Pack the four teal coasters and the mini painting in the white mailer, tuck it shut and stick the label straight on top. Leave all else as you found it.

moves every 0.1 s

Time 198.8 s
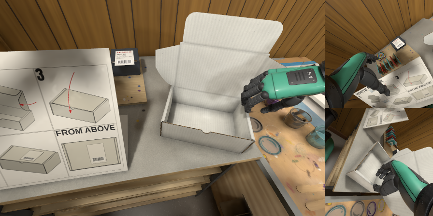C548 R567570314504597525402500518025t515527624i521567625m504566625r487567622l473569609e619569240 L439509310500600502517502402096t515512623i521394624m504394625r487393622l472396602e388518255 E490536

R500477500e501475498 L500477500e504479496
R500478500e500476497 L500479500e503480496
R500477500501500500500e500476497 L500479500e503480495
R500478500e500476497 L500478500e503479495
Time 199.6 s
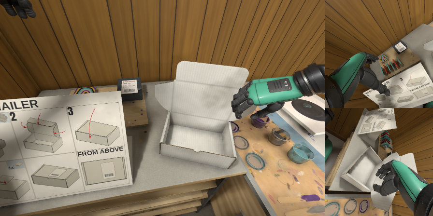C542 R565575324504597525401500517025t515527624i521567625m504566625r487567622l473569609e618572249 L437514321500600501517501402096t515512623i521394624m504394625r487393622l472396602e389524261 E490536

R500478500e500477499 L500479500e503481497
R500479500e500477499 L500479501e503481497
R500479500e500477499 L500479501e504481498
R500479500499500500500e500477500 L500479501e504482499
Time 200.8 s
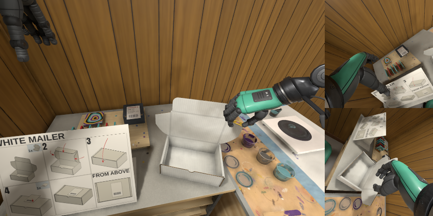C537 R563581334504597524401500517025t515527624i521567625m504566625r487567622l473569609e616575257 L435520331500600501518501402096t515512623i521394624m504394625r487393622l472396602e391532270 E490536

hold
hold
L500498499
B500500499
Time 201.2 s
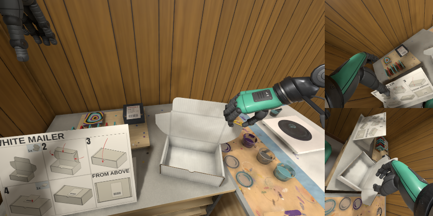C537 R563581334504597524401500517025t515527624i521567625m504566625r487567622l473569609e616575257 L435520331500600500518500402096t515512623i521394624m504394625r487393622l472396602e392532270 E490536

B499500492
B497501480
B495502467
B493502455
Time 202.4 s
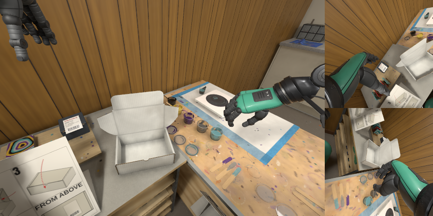C537 R563581334504597524401500517025t515527624i521567625m504566625r487567622l473569609e615575257 L435520331500600500518500402096t515512623i521394624m504394625r487393622l472396602e391532270 E490536

B490504432
B491503441
B493502450
B495502461
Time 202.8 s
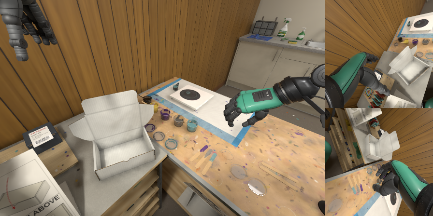C537 R563581334504597524401500517025t515527624i521567625m504566625r487567622l473569609e616575257 L435520331500600501518500402096t515512623i521394624m504394625r487393622l472396602e392532270 E490536

B496501473
B498501487
hold
hold
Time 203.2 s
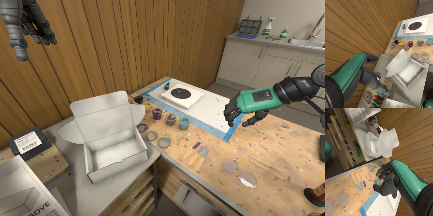C537 R563581334504597524401500517025t515527624i521567625m504566625r487567622l473569609e616575257 L435519331500600501518501402096t515512623i521394624m504394625r487393622l472396602e392532270 E490536

hold
hold
hold
hold
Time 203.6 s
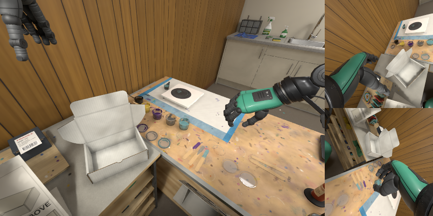C537 R563581334504597524401500517025t515527624i521567625m504566625r487567622l473569609e616575257 L435520331500600500518500402096t515512623i521394624m504394625r487393622l472396602e392532270 E490536

hold
hold
E512501
E538504
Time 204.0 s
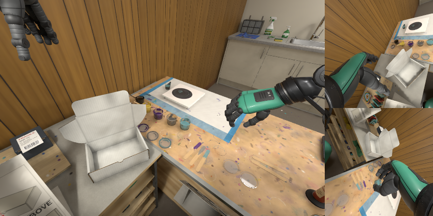C537 R565581332505597524402500519025t515527624i521567625m504566625r487567622l473569609e616574254 L437520332500600500516500401096t515512623i521394624m504394625r487393622l472396602e393532272 E491536

E572509
E601512
E617514
E614513
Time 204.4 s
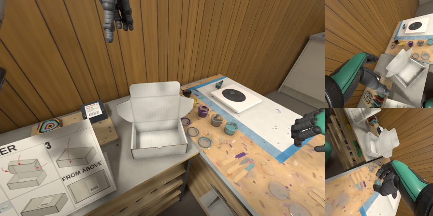C540 R600580299514597520417500556025t515527624i521567625m504566625r487567622l473569609e617574207 L483519349500600500476500403096t515512623i521394624m504394625r487393622l472396602e418531311 E514538

E591511
E557507
hold
hold
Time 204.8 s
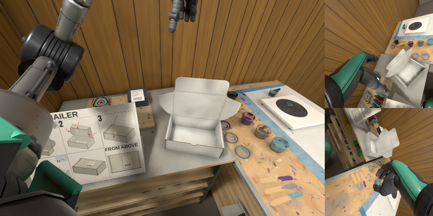C542 R614579272518597516434500575025t515527624i521567625m504566625r487567622l473569609e607573179 L513518350500600500452500412096t515512623i521394624m504394625r487393622l472396602e441530330 E529540

hold
hold
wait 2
L494506503500502500500t500497501i500503501m500503500r500503500l500502501e487503498
L488514506500505499500t500492501i500508501m500509500r500509500l500506503e477509496
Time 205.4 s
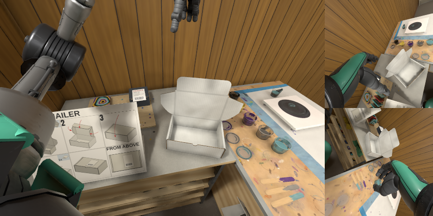C542 R615579272518597516434500575025t515527624i521567625m504566625r487567622l473569609e607573179 L513519350500600500450501413096t515511623i521395624m504394625r488394622l472396603e440531330 E529540

L480524510500508498500t500488501i500511501m500512500r500512500l500508504e467519493
L473532513500510498500t500488500i500512500m500512500r500512500e459523488
L468538517501512498500t500489500i500511500m500512500r500512500l500505502
L466541518501513498500t500488500i500511500m500512500r500512500l500508503
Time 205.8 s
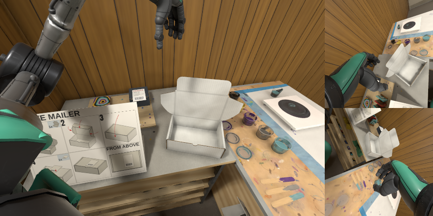C542 R615579272518597516434500575025t515527624i521567625m504566625r487567622l473569609e607573178 L503531356503600501439503421071t515496624i521411626m504410625r488410622l472405607e423540325 E529540

L465543518500513498500t500487500i500511500m500512500r500512500l500512503
L465543517500513498500t500488500i500511500m500512500r500512500l501515502
L466543518501514498500t500490500i500512500m500512500r500512500l500513500
L466543518501514498500t500491500i500512500m500512500r500512500l500510499
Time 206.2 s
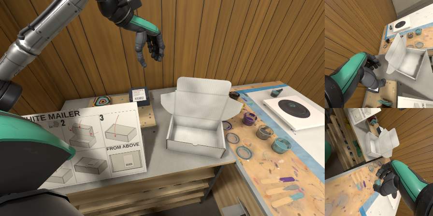C542 R615579272518597516434500575025t515527624i521567625m504566625r487567622l473569609e607573179 L489550363506600501425505434041t515481625i521425626m504426625r488426622l473422610e402543311 E529540

L466543518501513498500t500491500i500506500m500505500r500505500l500510500
L466543518500512498500t500495500i500506500m500505500r500505500l500505500
L466543519501512498500t500496500l500505500
L466543519501513498500t500497499i500503499m500502499
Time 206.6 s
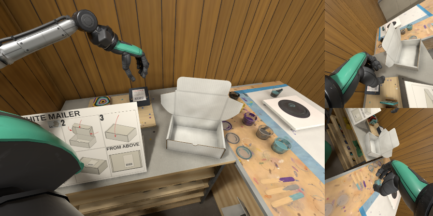C542 R615579272518597516434500575025t515527624i521567625m504566625r487567622l473569609e607573179 L475568371509600501414508449024t515474625i521435626m504434625r488434622l472431609e392535300 E529540

L466543518501513498500t501487497i500507498m500504499
L466544518501512499500t500499500i500499500m500501500
L466544518501511499500i500498501
L467544518501511500500
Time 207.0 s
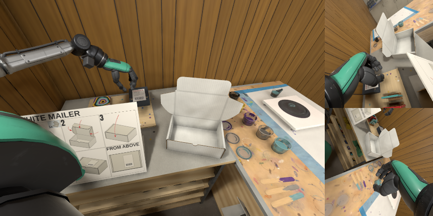C542 R615579272518597516434500575025t515527624i521567625m504566625r487567622l473569609e607573179 L461586379511599500407510465018t515469624i521436625m504436625r488435622l472433609e392536300 E529540

L469544517500510501500m500499500
L472543516500508502500
L479536512499504504500
L486529508499501506500
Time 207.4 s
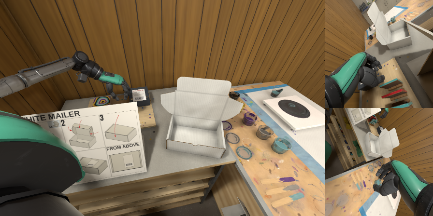C542 R615579272519597516434500575025t515527624i521567625m504566625r487567622l473569609e607573178 L449604385509600499403508475021t515471624i521435626m504435625r488435622l472433609e397547304 E529540

L491525505500501507500
L492525504501503507500
L494527503502504505500e507508505
L496527502502504502500
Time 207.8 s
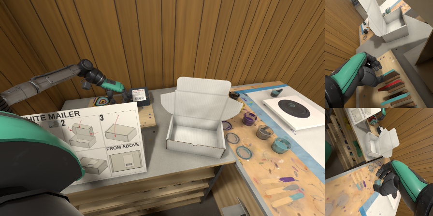C542 R615579272519597516434500575025t515527624i521567625m504566625r487567622l473569609e607573179 L445615387500600499402500479021t515471624i521435626m504435625r488435622l472433609e400552307 E529540

L498517500
hold
L500500500
hold
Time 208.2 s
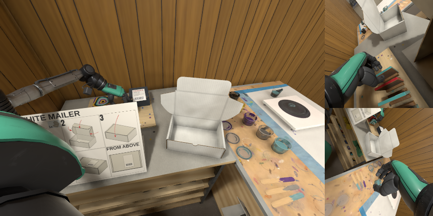C542 R615579272519597516434500575025t515527624i521567625m504566625r487567622l473569609e607573179 L445620387500600500402500481021t515471624i521435626m504435625r488435622l472433609e401553307 E529540

hold
L501509501
L501517503
L501519503
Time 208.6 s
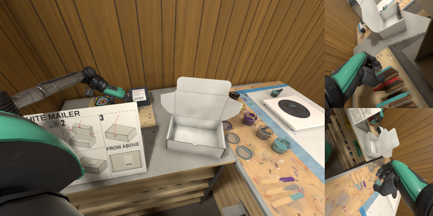C542 R615579272519597516434500575025t515527624i521567625m504566625r487567622l473569609e607573179 L445623388500600500402500481021t515471624i521435626m504435625r488435622l472433609e403555308 E529540

L501515503
L501509501
hold
L499499500
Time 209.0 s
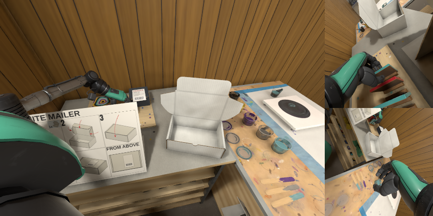C542 R615579272519597516434500575025t515527624i521567625m504566625r487567622l473569609e607573178 L445628389500600500402500481021t515471624i521435626m504435625r488435622l472433609e405558309 E529540

Lt500497500i500504500m500502500r500503500l500503500
Lt500495500i500506500m500504500r500505500l500505500
Li500506500m500504500r500505500l500505500
Lt500496500i500506500m500505500r500505500l500505500
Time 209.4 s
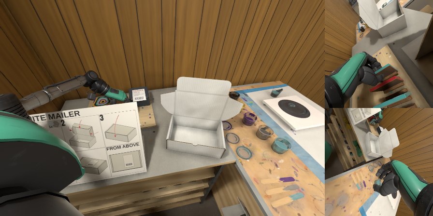C542 R615579272519597516434500575025t515527624i521567625m504566625r487567622l473569609e607573178 L445627389500600500402500481012t515467624i521441626m504439625r488439622l472437609e404558309 E529540

Lt500496500i500506499m500505500r500505500l500505500
Lt500496500i500507499m500505500r500505500l500505500
Lt500501500i500502500m500505500r500505500l500505500
Lt500501500m500505500r500505500l500505500
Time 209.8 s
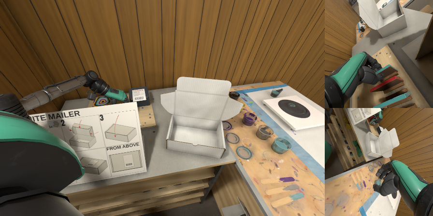C542 R615579272519597516434500575025t515527624i521567625m504566625r487567622l473569609e607573179 L445627389500600500402500481006t515466625i521445626m504445625r488445622l472444609e404558309 E529540

Lm500505500
Lt500489497i500505498m500500499r500501499l500504500
Lt501481494i499508497m500500498r500502499
Lt502477492i499510496m500502498
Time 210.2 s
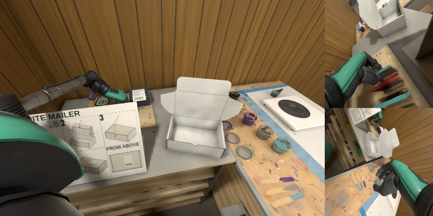C542 R615579272519597516434500575025t515527624i521567625m504566625r487567622l473569609e607573179 L445627389500600500402500481004t515465625i521447625m504446625r487447622l472448609e404558309 E529540

Lt502480493m500504498l501502499
Lr501504498
hold
L500500500
Lr500503499l501501500
L500499500
L500495500
L500489500
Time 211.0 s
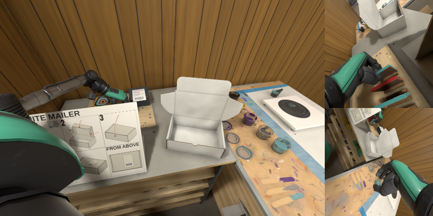C542 R615579272519597516434500575025t515527624i521567625m504566625r487567622l473569609e607573178 L445626389500600500402500481003t515465625i521447625m504446625r487447622l472448610e404557309 E529540

L500480500
L500474500
L499470501
L499470501500499501500
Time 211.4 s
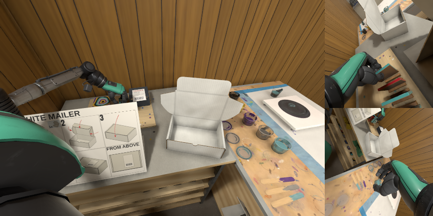C542 R615579272519597516434500575025t515527624i521567625m504566625r487567622l473569609e607573179 L445616389500600500402500480003t516464624i521446626m504446625r487448622l473449609e402554308 E529540

L501478499500499502500t501481493i499512495r501503499
L506487496500500504500
L519492490500502507500
L532493484501504510500
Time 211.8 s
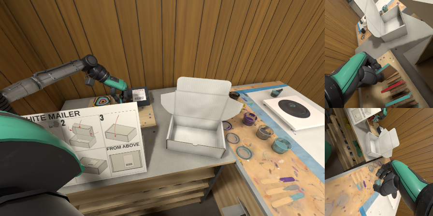C542 R615579272519597516434500575025t515527624i521567625m504566625r487567622l473569609e607573178 L450610386492600500402492482003t516464624i521446626m504446625r487448622l473449609e401550307 E529540

L543494478501506513500
L549494474501508516500
L553495473501509517500
L553495474502509517500e526511519
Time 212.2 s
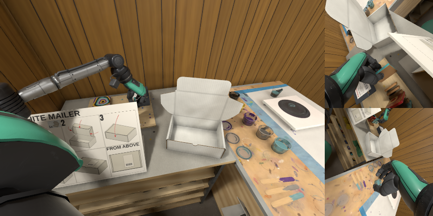C542 R615579272519597516434500575025t515527624i521567625m504566625r487567622l473569609e607573179 L469608376470595504405470492003t516464624i521446626m504446625r488448622l473449609e405553311 E529540

L553495474502509517500e533511522
L553496474501509516500
L554497475501508516500
L554498476501508516500
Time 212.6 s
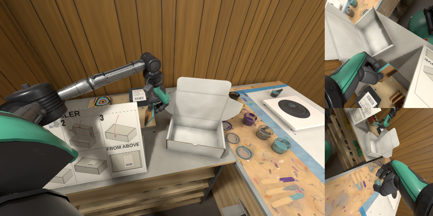C542 R615579272519597516434500575025t515527624i521567625m504566625r487567622l473569609e607573179 L491606366449585511414448502003t516464624i521446626m504446625r488448622l473449609e421558320 E529540

L555499477501508515500
L555501478500507514500
L555503482500506513500
L555506487499504511500t500482493m501502499
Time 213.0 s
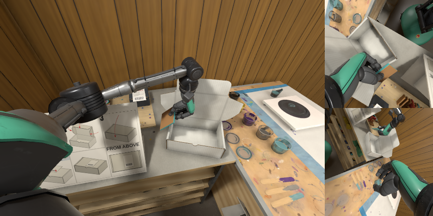C542 R615579272519597516434500575025t515527624i521567625m504566625r487567622l473569609e607573178 L513607358434573517427432510003t516464624i521446626m504446625r488448622l473449609e447562326 E529540

L552513495498502508500
L546520502497500505500
L531526505498501503500
L516526504499502503500
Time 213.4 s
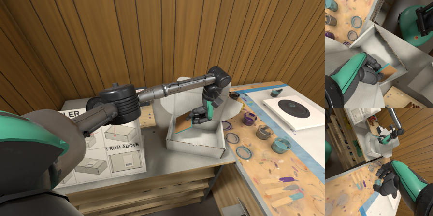C542 R614580272519597516434500575025t515527624i521567625m504566625r487567622l473569609e606573178 L529615358428568515434426513003t516464624i521446626m505446625r488448622l473449609e471562324 E529540

L504518502500501502500
L500507501
hold
hold
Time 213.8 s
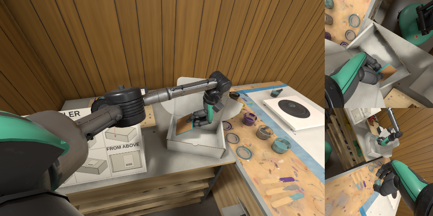C542 R615579272519597516434500575025t515527624i521567625m504566625r487567622l473569609e607573179 L530618358427567515435426514003t516464624i521446626m505446625r488448622l473449609e475562322 E529540

L500513504
L501527506
L500535504
L500533502
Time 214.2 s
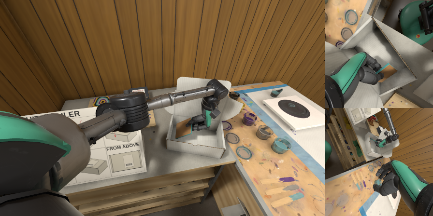C542 R615580272519597516434500575025t515527624i521567625m504566625r487567622l473569609e607573178 L530629360427567515435425514003t516464624i521446626m505446625r488448622l473449609e478565320 E529540

L500526500
L500518500t499487495i500510496r500502499
L500511500t500495499i500503499m500501500r500501500
L502506499t500501500i500499500m500499500r500499500l500499500
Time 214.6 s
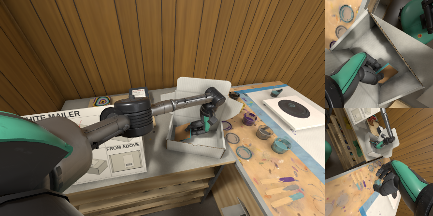C542 R615579272519597516434500575025t515527624i521567625m504566625r487567622l473569609e607573179 L530636360427567515435426514004t516465625i521445626m505446625r487448622l473449609e480567318 E529540

L505505499i499498500m500498500r500499500l500499500
L507507499t500501500i500498500m500498500r500498500l500498500
L508510498t500502500i500498500m500497500r500497500l500498500
L508512498t500505500i500493500m500494500r500493500l500494500
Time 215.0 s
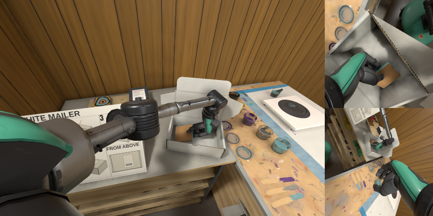C542 R615579272519597516434500575025t515527624i521567625m504566625r487567622l473569609e607573178 L533640360427567515435426514010t516467625i521442626m505443625r487445622l472446609e485567315 E529540

L507510498t500509499i500490499m500490500r500487500l500482500
L507506498t500506500l500489500
L508503499t500502500i500496500l501493499
L508501499l500497500
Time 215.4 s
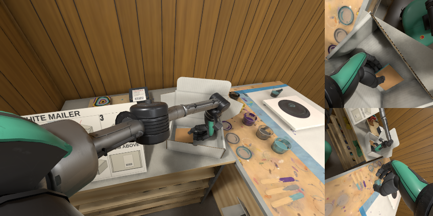C542 R615579272519597516434500575025t515527624i521567625m504566625r487567622l473569609e607573179 L536642359427567515435426514024t515474624i521433625m505436624r487433622l473433609e492567312 E529540

L509501498m499497501
L509501498m499496501
L506500499m499495502
Lm500494502
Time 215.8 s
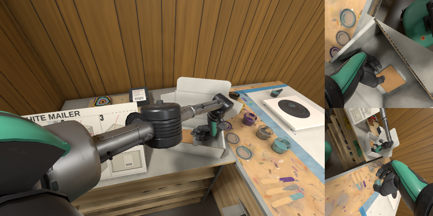C542 R615580272519597516434500575025t515527624i521567625m504566625r487567622l473569609e607573179 L539642359427567515435426514023t516473624i521433626m504436625r487433622l472430610e499564308 E529540

Lm500494502
L500500500m500493502
hold
L500499499i500501500m500497501r500502500l500502500e498500504
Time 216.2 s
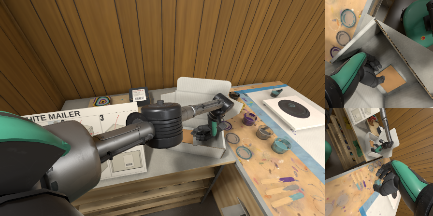C542 R615579272519597516434500575025t515527624i521567625m504566625r487567622l473569609e607573179 L539642359427567515434426513024t516473624i521433626m504435625r487433622l472430610e499563307 E529540

L501491499t500495499i500503499m500501500e489500512
L502480499500501501500t500488497i500506498m500503499
L502468497502502502500t501483495i500509498m500506498
L499462494504504504500i500506499
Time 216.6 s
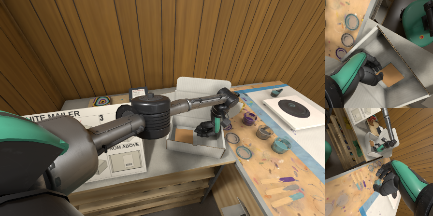C542 R615579272518597516434500575025t515527624i521567625m504566625r487567622l473569609e607573178 L540632357427565519436424513004t516459621i521441624m504439624r487435622l472432610e492563313 E529540

L491467489508506505500t499509503i500496502m500497501
L481476486511507505500
L465484489509505502500e445501522
L452487496505502497500m500499500e435498521
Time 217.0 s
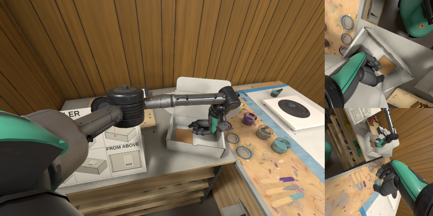C542 R614579272518597516434500575025t515527624i521567625m504566625r487567622l473569609e607573179 L530623354427559533440421508020t515470624i521436626m504435625r487435622l472432610e475562322 E529540

L445488505501499492500t500502500
L444489510498496490500
L443489514495494489500
L444489516493493488500
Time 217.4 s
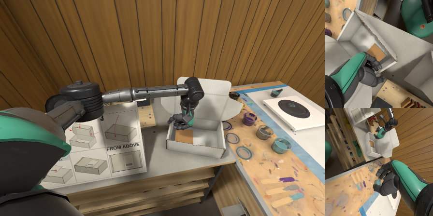C542 R615580272518597516434500575025t515527624i521567625m504566625r487567622l473569609e607573178 L508619358435571528428431508021t515471624i521436626m504435625r487435622l472432610e446561326 E529540

L445489517493492487500
L445489518493491487500
L444490518493491487500
L444490519494491487500
